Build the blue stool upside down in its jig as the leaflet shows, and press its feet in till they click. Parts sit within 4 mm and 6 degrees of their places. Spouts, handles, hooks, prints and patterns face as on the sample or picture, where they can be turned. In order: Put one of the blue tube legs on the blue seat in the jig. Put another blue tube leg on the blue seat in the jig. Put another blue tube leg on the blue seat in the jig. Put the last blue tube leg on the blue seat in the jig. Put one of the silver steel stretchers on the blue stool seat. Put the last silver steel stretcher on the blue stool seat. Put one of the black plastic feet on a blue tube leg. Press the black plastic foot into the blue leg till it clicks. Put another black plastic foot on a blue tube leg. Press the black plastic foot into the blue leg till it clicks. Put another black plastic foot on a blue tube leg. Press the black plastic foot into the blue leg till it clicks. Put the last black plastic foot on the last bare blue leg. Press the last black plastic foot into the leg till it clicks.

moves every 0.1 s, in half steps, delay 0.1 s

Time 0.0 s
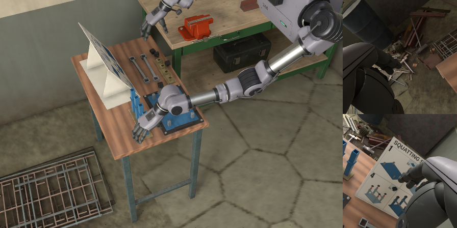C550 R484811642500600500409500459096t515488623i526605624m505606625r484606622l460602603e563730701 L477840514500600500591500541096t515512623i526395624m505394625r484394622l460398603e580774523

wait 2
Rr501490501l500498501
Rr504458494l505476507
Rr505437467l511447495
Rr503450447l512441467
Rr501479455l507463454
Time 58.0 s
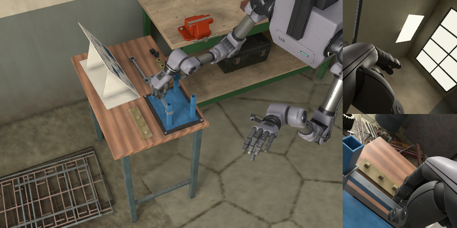C550 R490862585499600499413498451006t516535625i521556625m505555625r489540561l474533560e578831643 L568774439458543420532590531096t515512623i526395624m505394625r484394622l460398603e656828505

R499500494510504499500
R501500494
R501502496
hold
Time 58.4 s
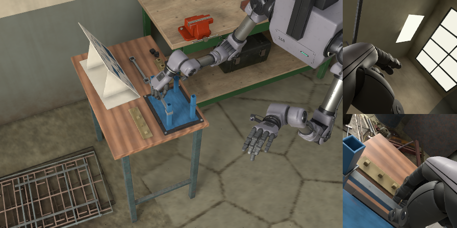C550 R490862585499600503412500452006t516535625i521556625m505555625r489540561l474533560e578832639 L568774439458543420532590531096t515512623i526395624m505394625r484394622l460398603e656828505

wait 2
R500502500t502518494i499491497m500492496
Rt501500500i500499500m500499500
Rt500499500i500501500m500501500
R500500500
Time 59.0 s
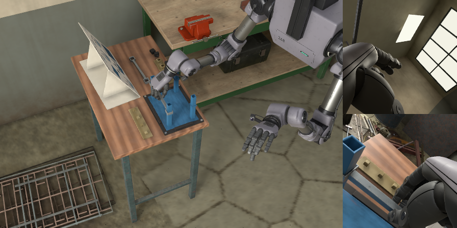C550 R490862585499600503412500452009t516532625i521557626m505556626r489540561l474533560e578832639 L568774439458543420532590531096t515512623i526395624m505394625r484394622l460398603e656828505

Rt500500499i500501500m500501500
Ri500501500m500501500
Rt500496500i500505500m500505500
Rt500493500i501508500m500509500r500500502l499502500
Rt499492500i501510500m500511500r500500504l499503500
Rr500500504l499503500
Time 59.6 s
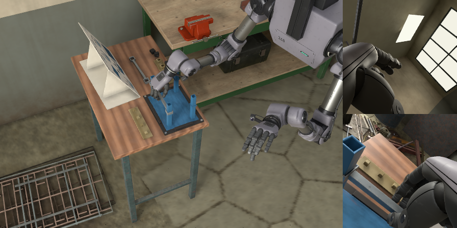C550 R490862585499600503412501452022t516527625i522564626m505564625r489540562l474534560e578832639 L568773439458543420532590531096t515512623i526395624m505394625r484394622l460398603e656828505

Rt499498500l499503500
hold
R500488500t500499500i500502500m500502500r500500501
R500468500
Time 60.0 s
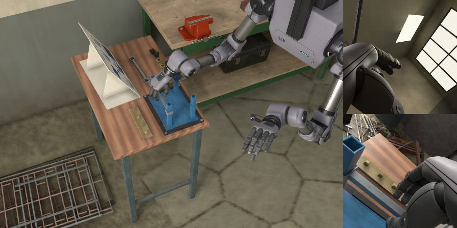C550 R490862585499600503412501452031t515524625i522569626m505569625r489540565l473537560e578832639 L568773439458543420532590531096t515512623i526395624m505394625r484394622l460398603e656828505

R500440500
R500416500
R498400500
R498392502
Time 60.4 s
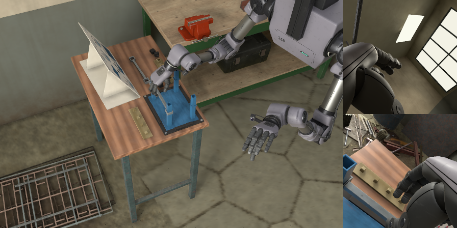C550 R490848585499600503412500452033t515523625i523571626m505571625r489540566l473538560e571829640 L568773439458543420532590531096t515512623i526395624m505394625r484394622l460398603e656828505

R493396509
R485408518
R474438531498502498500
R464470542
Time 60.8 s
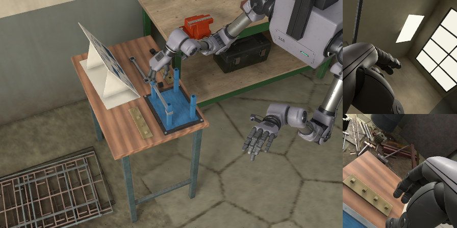C550 R487827588499600503412500452033t515523625i523571626m505571625r489540566l473538560e559821647 L568773438458543420532590531096t515512623i526395624m505394625r484394622l460398603e656828505

R456506555
R449532564
R446550573
R445556579
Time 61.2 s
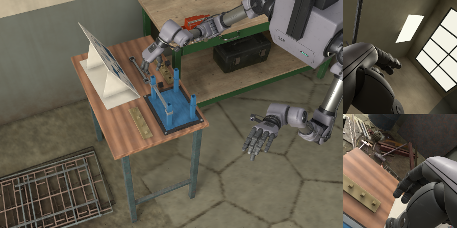C550 R478830599500600503412501453033t515523625i523571626m505571625r489540566l473538560e555808666 L568774439458543420532590531096t515512623i526395624m505394625r484394622l460398603e656828505

R449560582498502500500
R452560584
R456564587
R462564590
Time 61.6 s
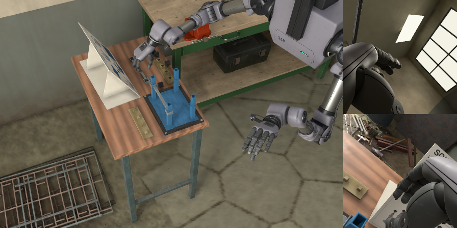C550 R468842617501600502411501453033t515523625i523571626m505571625r489540566l473538560e555798677 L568773439458543420532590531096t515512623i526395624m505394625r484394622l460398603e656828505

R468562589498502502500
R472564589
R476564592
R482566590
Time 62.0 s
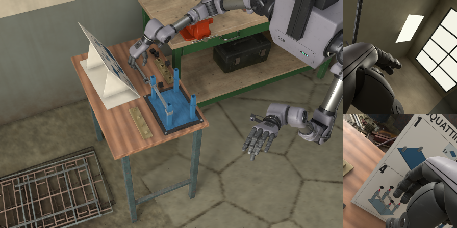C550 R461856635500600501411500454033t515523625i523571626m505571625r489540566l473538560e556795681 L568774439458543420532590531096t515512623i526395624m505394625r484394622l460398603e656828505

R486564591
R492566592
R495560582500502500500
R499552570
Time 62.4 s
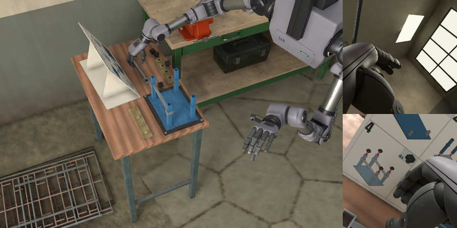C550 R458870655500600500411500454033t515523625i523571626m505571625r489540566l473538560e556797679 L568774439458543420532590531096t515512623i526395624m505394625r484394622l460398603e656828505

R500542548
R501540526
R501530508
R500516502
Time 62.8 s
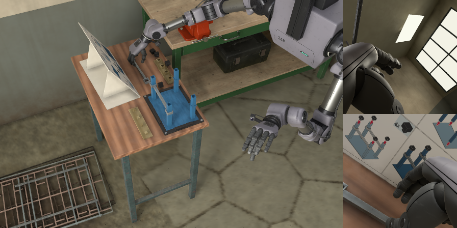C550 R458879663500600500411500455033t515523625i523571626m505571625r489540566l473538560e554800674 L568774439458543420532590531096t515512623i526395624m505394625r484394622l460398603e656828505

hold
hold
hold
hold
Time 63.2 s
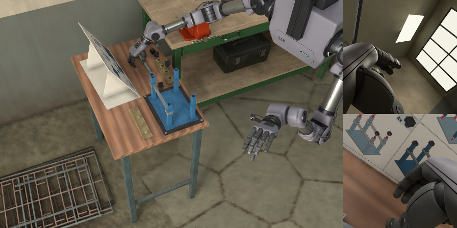C550 R458880664500600500411500455033t515523625i523571626m505571625r489540566l473538560e554801674 L568774439458543420532590531096t515512623i526395624m505394625r484394622l460398603e656828505

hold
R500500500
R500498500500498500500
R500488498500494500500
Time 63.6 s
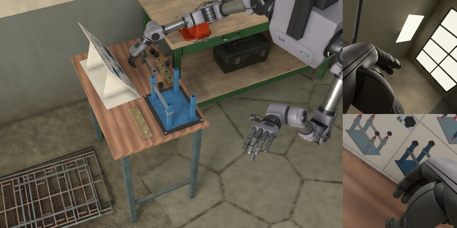C550 R458880664500600500411500455033t515523625i523571626m505571625r489540566l473538560e554801674 L568774439458543420532590531096t515512623i526395624m505394625r484394622l460398603e656828505

R500476498500492500500
R501474494500490500500
R502482486498490500500
R501492476498488500500
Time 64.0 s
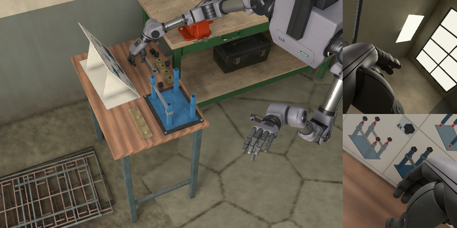C550 R458875662500600500414500449033t515523625i523571626m505571625r489540566l473538560e554797677 L568774439458543420532590531096t515512623i526395624m505394625r484394622l460398603e656828505

R502502472500486500500
R502510468500486500500
R502512468500488500500
R501506480
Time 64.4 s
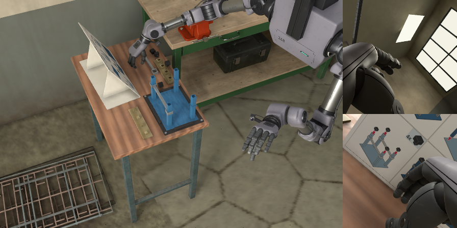C550 R459876657500600500419500441033t515523625i523571626m505571625r489540566l473538560e553800674 L568774439458543420532590531096t515512623i526395624m505394625r484394622l460398603e656828505

hold
hold
hold
R500500500 B501500499
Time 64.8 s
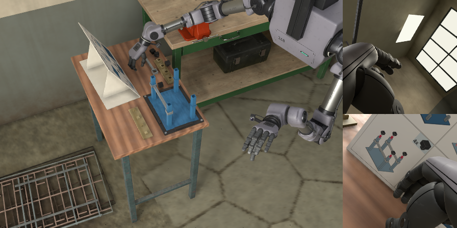C550 R459877655500600500420500440033t515523625i523571626m505571625r489540566l473538560e553800673 L568774439458543420532590531096t515512623i526395624m505394625r484394622l460398603e656828505

B506502490
B516505473
B526508455
B534510442
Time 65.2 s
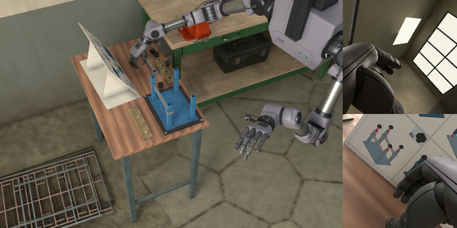C550 R461877663500600500416500446033t515523625i523571626m505571625r489540566l473538560e556800675 L554774440453543423534590529096t515512623i526395624m505394625r484394622l460398603e647828500

B537511438
B535510442
B527508455
B516505471
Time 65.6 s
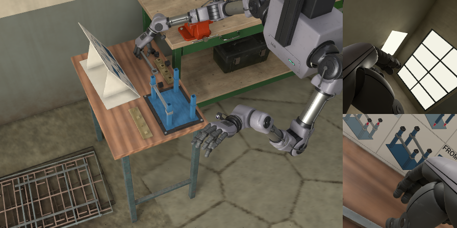C550 R466877681500600500408500460033t515523625i523571626m505571625r489540566l473538560e563800677 L522773445441543432538590523096t515512623i526395624m505394625r484394622l460398603e623828489

hold
hold
hold
hold
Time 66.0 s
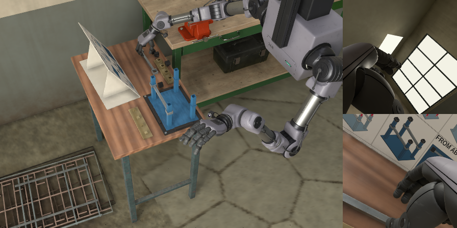C550 R468877683500600500407500462033t515523625i523571626m505571625r489540566l473538560e564800677 L519774446439543433539589522096t515512623i526395624m505394625r484394622l460398603e621828488

hold
hold
R499512492500492500500
R498520484500486500500
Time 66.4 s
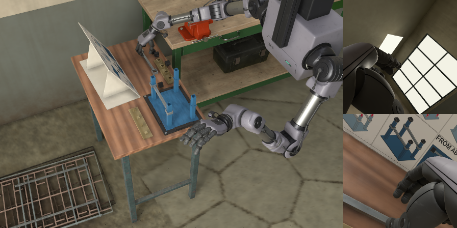C550 R468878683500600500408500460033t515523625i523571626m505571625r489540566l473538560e563801676 L519774446439543433539590522096t515512623i526395624m505394625r484394622l460398603e621828488

R498516484500488500500
hold
hold
hold
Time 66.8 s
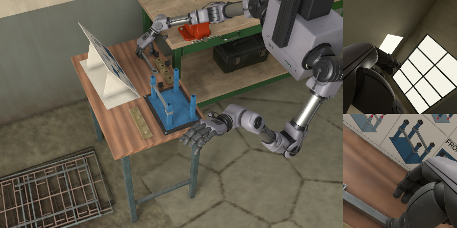C550 R468880681500600500410500456033t515523625i523571626m505571625r489540566l473538560e561802674 L519774446439543433539590522096t515512623i526395624m505394625r484394622l460398603e621828488

R505522505t500503500i500497500m500498500
R513544510t500506500i499494500m500495500
R513548506m500495500
R506536503t500505500i499494500m500494500
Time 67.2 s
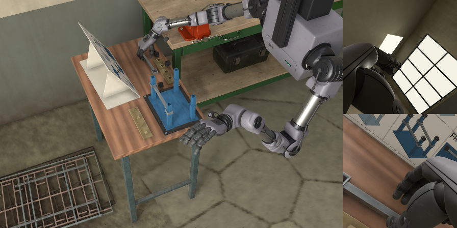C550 R470886682500600500410500456024t515528625i522566626m505567626r489540566l473538560e560804671 L519774446439543433539590522096t515512623i526395624m505394625r484394622l460398603e621828488

R500524502t500505500i499494500m500494500
R500512502t500504500i499494500m500494500
R500504500t500505500i499493500m500494500
Rt500505500i499493500m500494500
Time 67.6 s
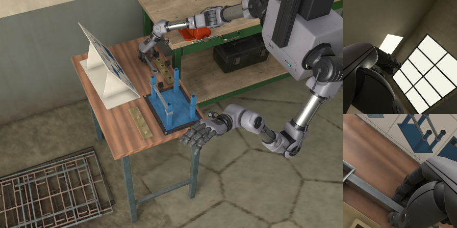C550 R469890682500600500410500455012t515533625i522559626m505560626r489540566l473538560e557805668 L519773446439543433539590522096t515512623i526395624m505394625r484394622l460398603e621828488

Rt500505500i500498500m500499500
Rt501507498i500495498m500497498l500500499
Rt502520492i499489495m500491495r500500498l500500497
Rt504530485i499482492m500485492r500500497
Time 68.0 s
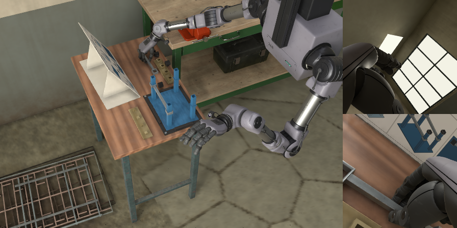C550 R469890682500600500410500456007t515535625i521557626m505558625r489540566l473538559e557805668 L519774446439543433539590522096t515512623i526395624m505394625r484394622l460398603e621828488

Rt504532484i498481492m500484492r500500497l500500497
Rt504532484r500500497l500500498
Rt505532485l501497501
hold
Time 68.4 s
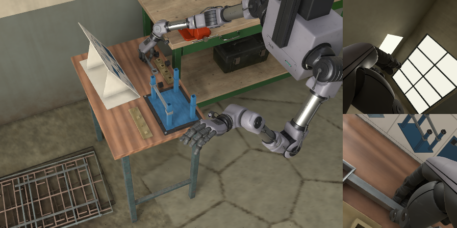C550 R470890682500600500410500456006t515536624i521557626m505557625r489540562l473537556e557805668 L519774446439543433539590522096t515512623i526395624m505394625r484394622l460398603e621828488

hold
Rl501498502
hold
Rl500498502
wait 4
R500482502
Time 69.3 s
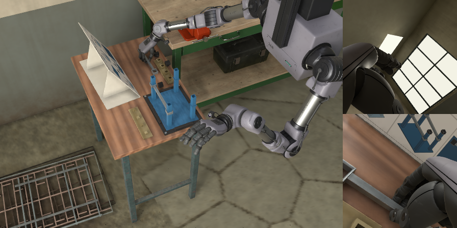C550 R470890682500600500410500456006t515536624i521557626m505557625r489540561l474532560e557805668 L519774446439543433539590522096t515512623i526395624m505394625r484394622l460398603e621828488

R500464502
R498454502
R498456500
R498472500
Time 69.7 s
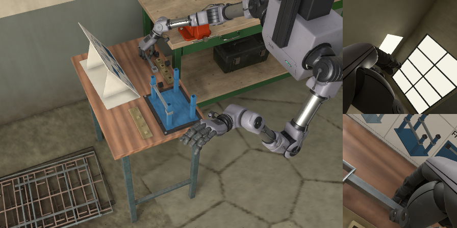C550 R470883682500600500410500456006t515536624i521557626m505557625r489540561l474532560e562802674 L519774446439543433539589522096t515512623i526395624m505394625r484394622l460398603e621828488

R500488500
hold
hold
hold
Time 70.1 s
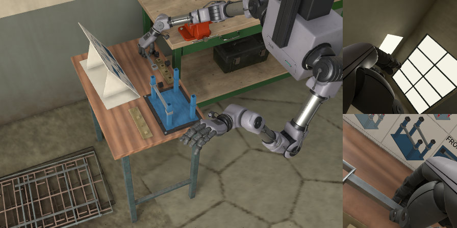C550 R470881682500600500410500456006t515536624i521557626m505557625r489540561l474532560e563802675 L519773446439543433539590522096t515512623i526395624m505394625r484394622l460398603e621828488

R498488500e498490500 L500490500e500490500
R498472500e498472500 L500472500e500472500
R498456502e500458502 L500458500e500458500
R500450502e501452504 L498452500e498456500
R500452500e500454502 L500454500e498456500
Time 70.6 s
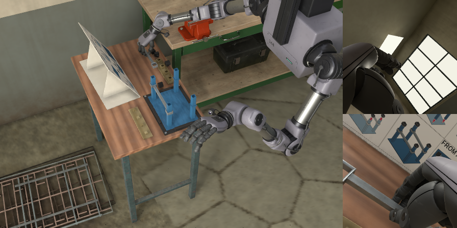C550 R470873682500600500410500456006t515536624i521557626m505557625r489540561l474532560e563794676 L519766446439543433539590522096t515512623i526395624m505394625r484394622l460398603e620821488

R500464500e497462496 L500464500e504460503
R500480500 L500482500
R500494500
hold
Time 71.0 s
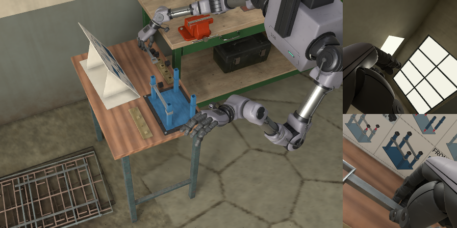C550 R470868682500600500410500456006t515536624i521557626m505557625r489540561l474532560e563789675 L519761446439543433539590522096t515512623i526395624m505394625r484394622l460398603e621816488

hold
hold
R503488490
R505478474
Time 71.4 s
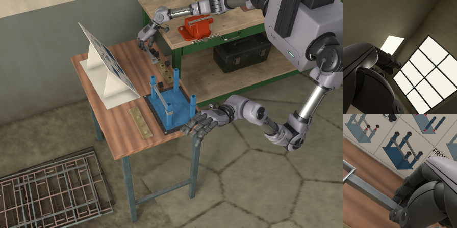C550 R470868682500600500410500456006t515536624i521557626m505557625r489540561l474532560e564789676 L519761446439543433539590522096t515512623i526395624m505394625r484394622l460398603e621816488

R512472453
R517470432
R528466413
R536462400
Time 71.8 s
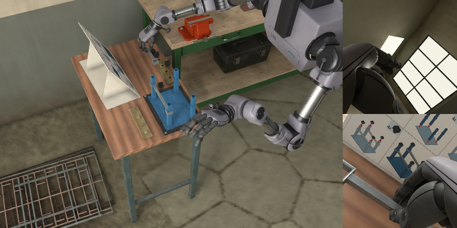C550 R473862671500600501410500456006t515536624i521557626m505557625r489540561l474532560e571786682 L519761446439543433539590522096t515512623i526395624m505394625r484394622l460398603e621816488

R542462399498502500500
R544462397
R548464399498502500500
R551464402
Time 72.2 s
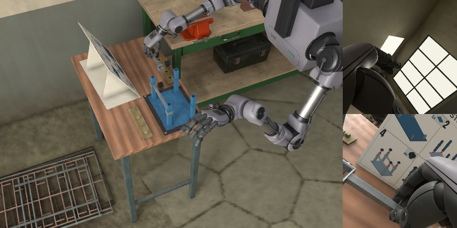C550 R482855650500600501410500456006t515536624i521557626m505557625r489540561l474532560e579785686 L519761446439543433539590522096t515512623i526395624m505394625r484394622l460398603e621816488

R557466405498502500500
R559468409
R563468408
R563470410500502498500
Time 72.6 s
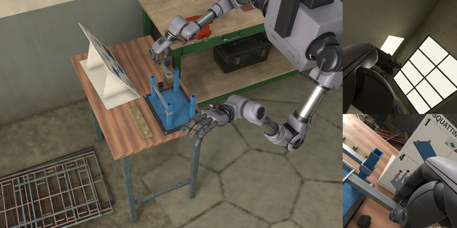C550 R494848630499600500409500458006t515536624i521557626m505557625r489540561l474532560e586792683 L519761446439543433539590522096t515512623i526395624m505394625r484394622l460398603e621816488

R564470412
R568470412 L500500500
R569472419500500500500
R565476424500502500500
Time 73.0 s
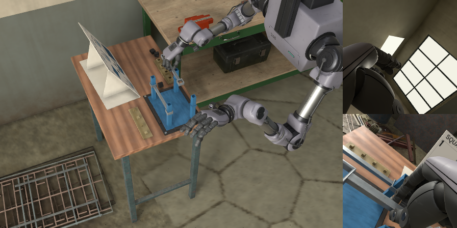C550 R508842612500600500409500459006t515536624i521557626m505557625r489540561l474532560e599812663 L519761446439543433539590522096t515512623i526395624m505394625r484394622l460398603e621816488

R553488436
R539502453
R524520471
R512532485
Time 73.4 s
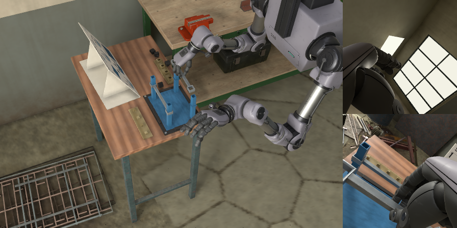C550 R519840600499600500408500460006t515536624i521557626m505557625r489540561l474532560e611822637 L519761446439543433539590522096t515512623i526395624m505394625r484394622l460398603e621816488

R504524497
hold
R500500500
hold
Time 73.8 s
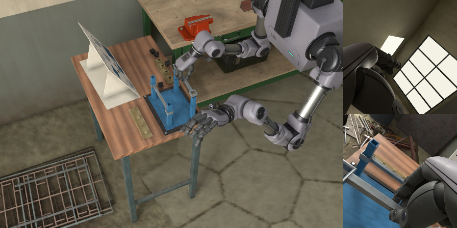C550 R520844599500600500409500460006t515536624i521557626m505557625r489540561l474532560e613822635 L519761446439543433539590522096t515512623i526395624m505394625r484394622l460398603e621816488

hold
R502504500497498504500
R504508499495496505500
R506510501
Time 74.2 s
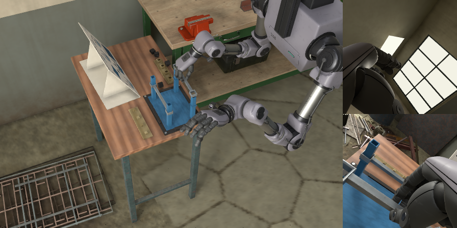C550 R520845598498600499409498459006t515536624i521557626m505557625r489540561l474532560e615822637 L519761446439543433539590522096t515512623i526395624m505394625r484394622l460398603e621816488

R502508500498498502500
R498508500
R500510500
R500512500
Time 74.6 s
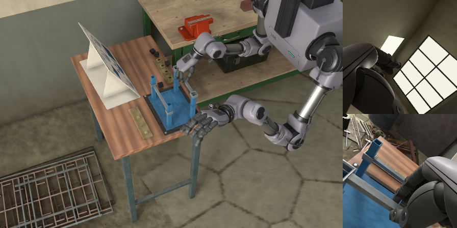C550 R520847598497600498410497457006t515536624i521557626m505557625r489540561l474532560e616821638 L519761446439543433539590522096t515512623i526395624m505394625r484394622l460398603e621816488

R500512500
hold
hold
hold
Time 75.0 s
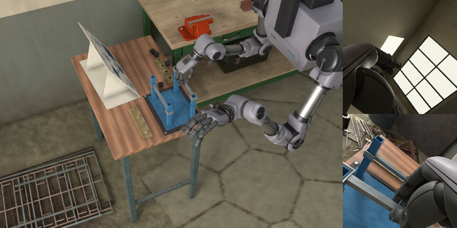C550 R520849598497600498410497458006t515536624i521557626m505557625r489540561l474532560e617821638 L519761446439543433539590522096t515512623i526395624m505394625r484394622l460398603e621816488

R500496498502500502500
R500494498501500504500
R500496500498500502500
R500500502492500497500
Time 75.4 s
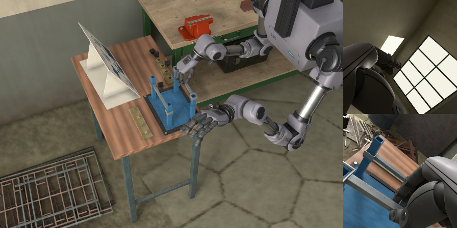C550 R520849598495600498410495457006t515536624i521557626m505557625r489540561l474532560e617821637 L519761446439543433539590522096t515512623i526395624m505394625r484394622l460398603e621816488

R497504504490500497500
R500506502490500497500
R500504500494500497500
R500500500
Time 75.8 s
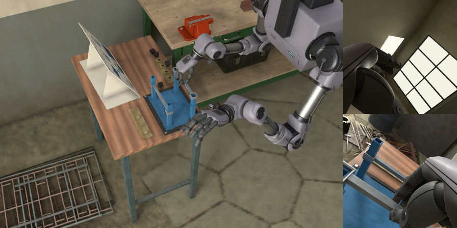C550 R520850599498600492409495458006t515536624i521557626m505557625r489540561l474532560e616819644 L519761446439543433539589522096t515512623i526395624m505394625r484394622l460398603e621816488

hold
hold
R500516498502500502500
R500532498504500503500
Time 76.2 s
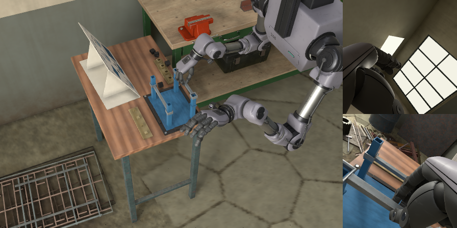C550 R520851598498600493410495458006t515536624i521557626m505557625r489540561l474532560e617820643 L519761446439543433539590522096t515512623i526395624m505394625r484394622l460398603e621816488

R502542498506498503500
R500540498
R500534498502500500500
R500526500
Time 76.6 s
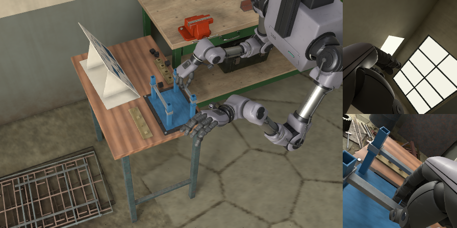C550 R520859598497600495410495457006t515536624i521557626m505557625r489540561l474532560e619820639 L519761446439543433539590522096t515512623i526395624m505394625r484394622l460398603e621816488

R500516500
R500508500
hold
hold
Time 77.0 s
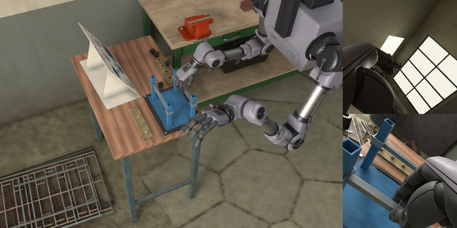C550 R520862598496600495410495457006t515536624i521557626m505557625r489540561l474532560e620820638 L519761446439543433539590522096t515512623i526395624m505394625r484394622l460398603e621816488

R500502500t503525490i499486495m500489495
Rt501509497i500495498m500496498
Rt500499500i500501500m500501500
R500500500
Ri500501500m500501500
Rt500500499
Rt500498500i500503500m500503500
Rt500494500i501507500m500507500r500500501l500502500
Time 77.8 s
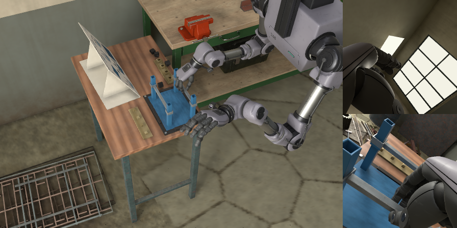C550 R520862598497600495410495457012t515533624i522560626m505559625r489540561l474532560e619820638 L519761446439543433539590522096t515512623i526395624m505394625r484394622l460398603e621816488

Rt500490500i501509499m500509500r500500503l499503500
Rt500492500i501508499m500508500r500500504l499503500
Rt500496500l499503499
hold
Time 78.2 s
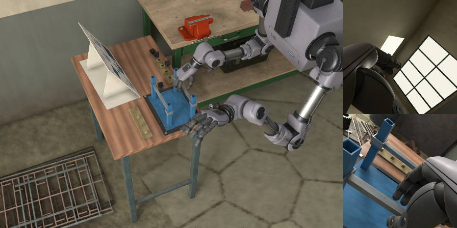C550 R520862598497600495410495457029t515524624i522569625m505569625r489540565l473536560e619820638 L519761446439543433539590522096t515512623i526395624m505394625r484394622l460398603e621816488

R500488500t500498500i500502500m500502500r500500501
R500468500502500500500t500495500i500505500m500505500
R495444505502500502500t500492500i501508500m500508500
R488428511503500504500
